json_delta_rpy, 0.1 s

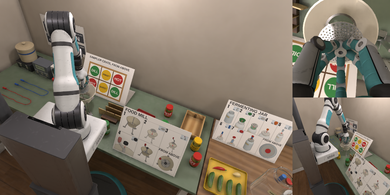R 485 253 989, 0 0 -100, 63 77 0, 18, tips 0 -18 146, 16 -5 147, 9 13 147, -11 13 146, -17 -6 147. Base. Camera -347 -399 1924, 69 16 -71, 32 -94 10

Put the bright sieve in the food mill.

{"arm": {"position": {"x": -0.4, "y": -0.3, "z": -13.2}, "grip": 0.02, "index": {"index_x": -0.1, "index_y": -1.0, "index_z": 0.0}}}
